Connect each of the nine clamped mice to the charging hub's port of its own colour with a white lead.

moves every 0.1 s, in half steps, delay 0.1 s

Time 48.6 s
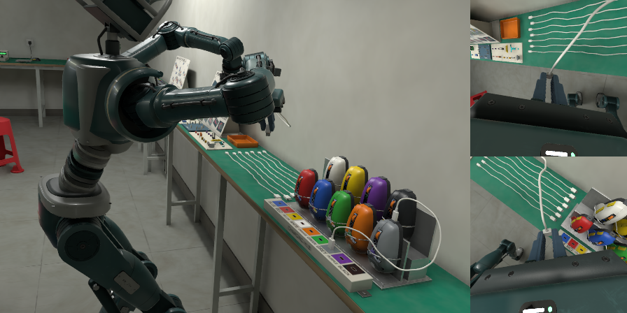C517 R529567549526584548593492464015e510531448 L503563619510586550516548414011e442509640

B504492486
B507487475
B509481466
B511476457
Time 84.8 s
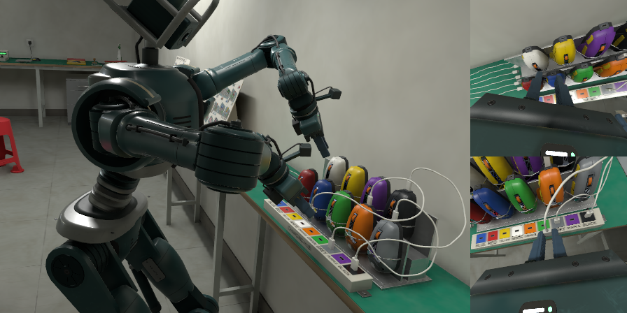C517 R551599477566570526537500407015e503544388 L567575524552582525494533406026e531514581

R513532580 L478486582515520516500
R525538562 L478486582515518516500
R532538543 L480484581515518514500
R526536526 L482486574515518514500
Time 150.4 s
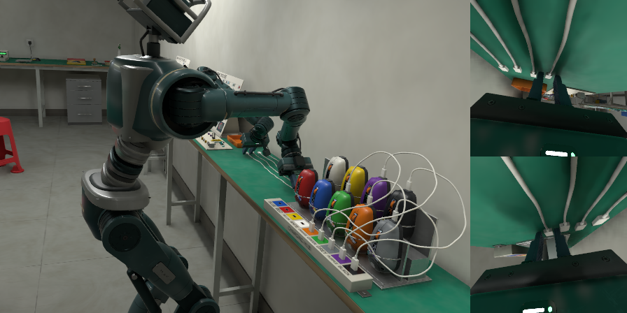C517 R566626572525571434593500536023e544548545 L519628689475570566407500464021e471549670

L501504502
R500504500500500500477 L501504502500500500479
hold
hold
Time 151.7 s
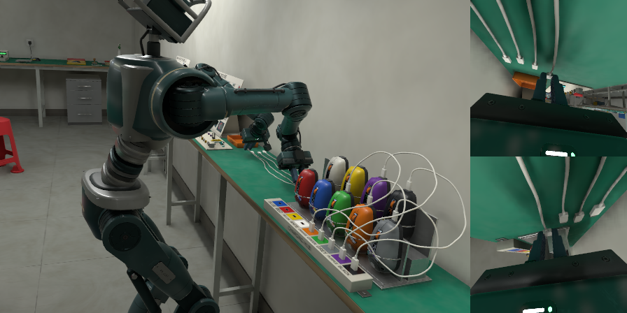C517 R564620573525573436594498534015e545544543 L519621688475572565408503462011e469546671

R485442492522512496500e512444448 L499436461497484482500
R483442486526516496500 L500436450495478476500
R483442484530518495500 L501436446496476474500
R482442482534518494500 L501436441496474472500
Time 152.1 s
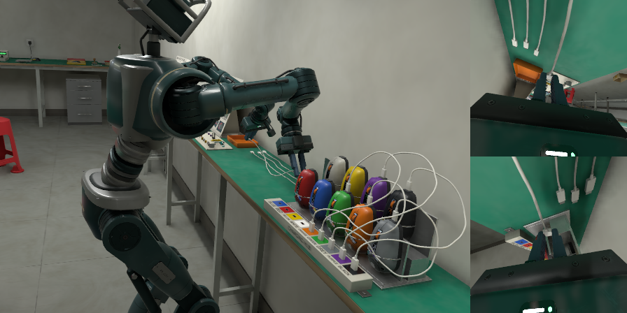C517 R561607571522582447596490525015e547534533 L519608679478577560415515450011e466539673

R482442480534518494500 L501436441494474473500e490466501
R482442480534518494500 L501436441494474473500e491464498
R484442480534518494500 L501436441494474473500e493450492
R484444482534518494500 L504438443494474473500e495450489
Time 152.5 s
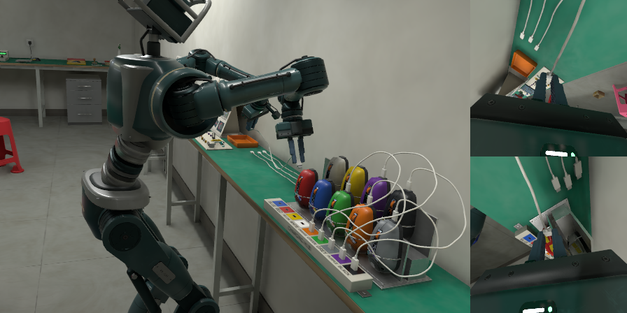C517 R557595567520592466598482509015e549525516 L519594667484583554430529435011e464533673

R485446484534518496500 L506440442495474470500e497458488
R487450485534518496500 L508444443495474470500
R492456486534518494500 L513452444494476473500e504470484
R496460487534518494500 L515456445494476473500e504460478
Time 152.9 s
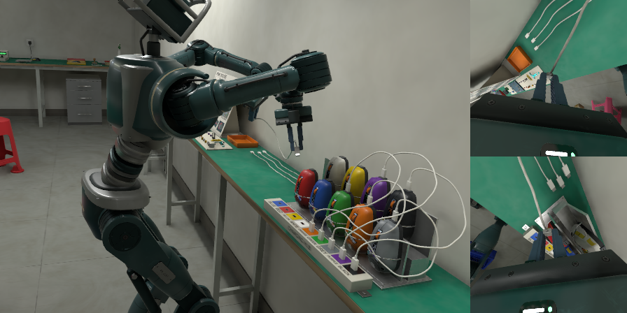C517 R554584563521597488597478491015e546521498 L521582655493587549451540423011e464524671

R498466488534518494500 L518460447495474470500e506462477
R501468489534518494500 L520464448495474470500e508472479
R503470489534516494500 L523466449493474471500e511480480
R503470489534516494500 L523466449494474473500e511482480
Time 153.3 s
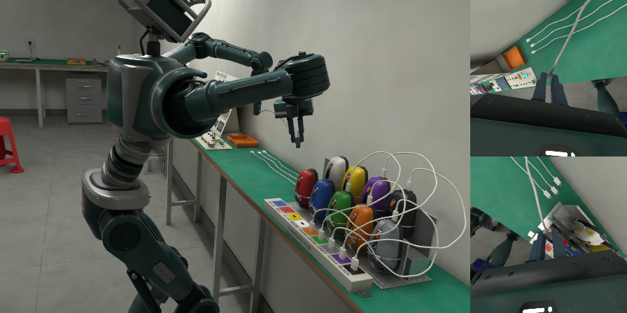C517 R554577561525597509594478473015e542522483 L525574644503589546475545414011e465517666

R502470487534518494500 L521464450494476473500e512482478
R503468489532518495500 L521466450496476472500e512482476
R501470489530516495500 L520470454496478472500e510482478
R502476491526512496500 L518474461496482478500
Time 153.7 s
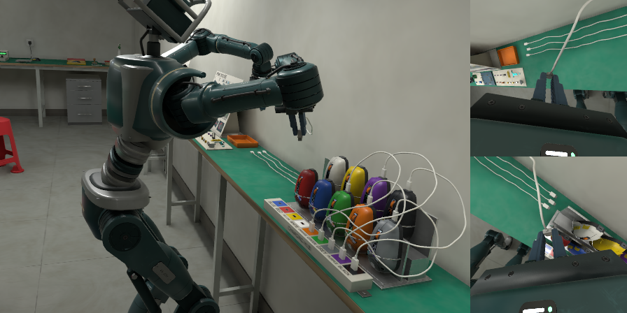C517 R555571559530592526590482459015e537526470 L529568635511589544497545411011e468513662

R502482493520510496500 L511480474495486485500
R501488496512506498500 L508488483497490490500
R500494500506502498500 L504494493500496494500
hold
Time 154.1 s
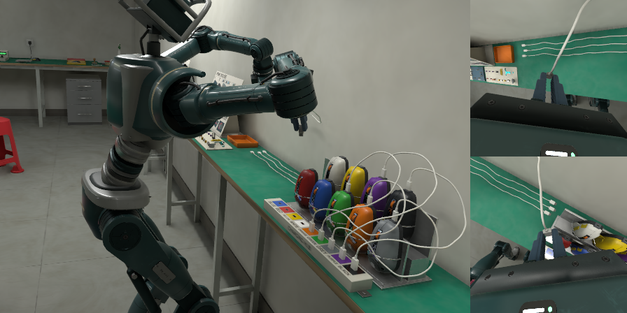C517 R555567557534586537586487451015e533530463 L532563629518588543513542410011e469511658

hold
hold
hold
hold
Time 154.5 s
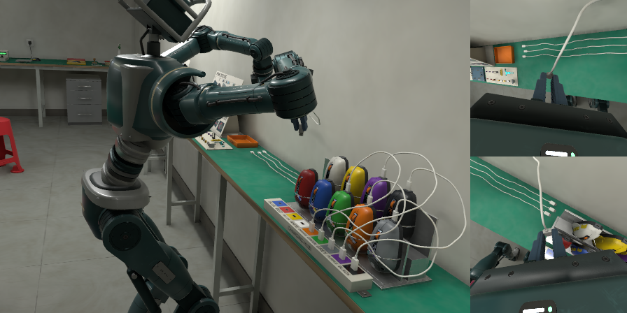C517 R555567557534586538586487450015e532530462 L532563628519588544513542410011e470510658

hold
B500499499
B499496494
B497491484
B495485472
B493478460
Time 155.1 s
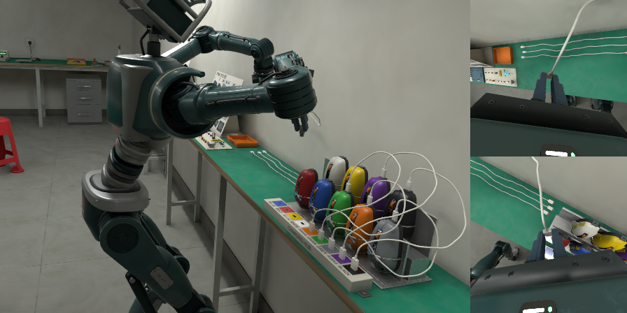C517 R555567554535586537585487449015e531530459 L534563625519588543511542410011e472510656

B491473451
B490469444
B489466438
L499500498 B488465435
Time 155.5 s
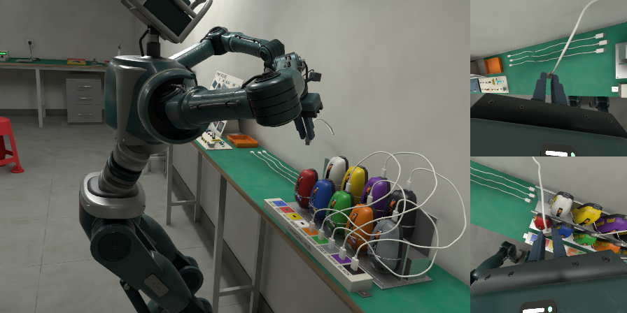C517 R556567527540586532577487438015e519530436 L544563601525588540499542409011e487510639

B487464434
B488465437
B489467440
B490472447
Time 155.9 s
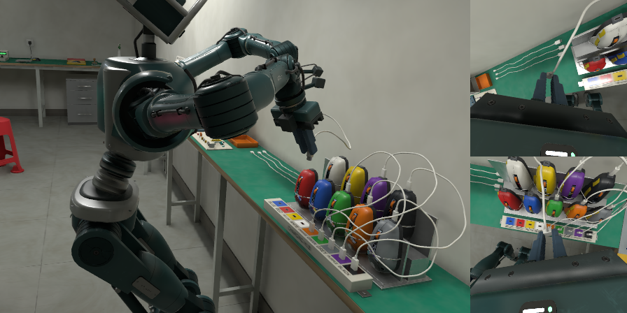C517 R550567489545586524564487425015e497530407 L553563564532588535482542411011e504511612

B492476455
B494481465
B496487476
B498493488
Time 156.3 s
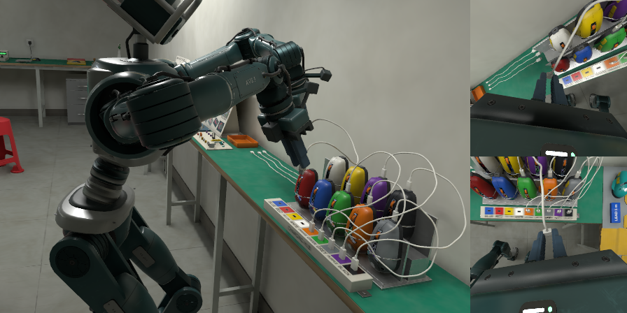C517 R542567463548586518554487417015e479530389 L554563537537588531470542415011e513510592

hold
R501500502
hold
hold
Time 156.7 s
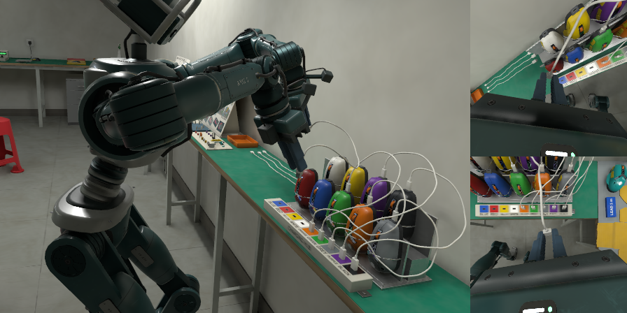C517 R540567459548586517552487415015e475530387 L555563533537588530468542415011e514510589

R501502498 L505500496497498497500
R505506496502502499500 L513500494496494495500
R510512491503504497500 L523502487493488490500
R513516488507504494500 L532504480487484485500
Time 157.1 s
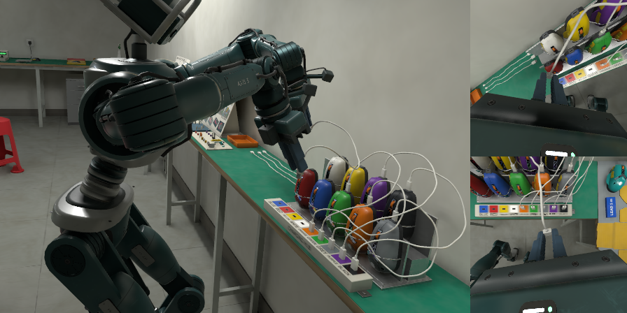C517 R541567459548586517552487415015e475530387 L556563532538588529471541414011e514511588

R516518485508504493500 L543504477484480480500
R518520482508504493500 L549504475483478478500
R520522482507506494500 L550504473483476478500
R520524482507506494500 L550502473481476477500
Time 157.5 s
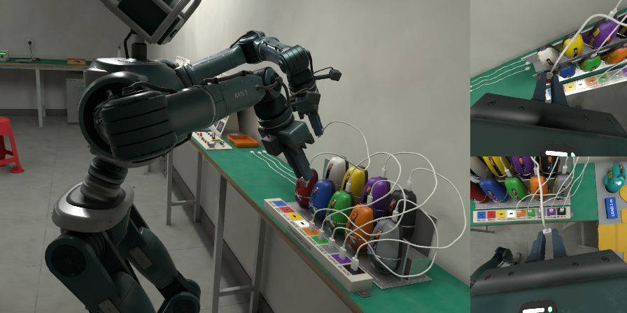C517 R544571456552583519548490413015e472534385 L564564528546585526488535407011e516512585

R520522482508506493500 L551502474481476477500
R518522482508506493500 L551502474481476477500e507508473
R520522482508506493500 L550504473483476478500e507508467
R520524482508504493500 L551504474483476478500e507512467
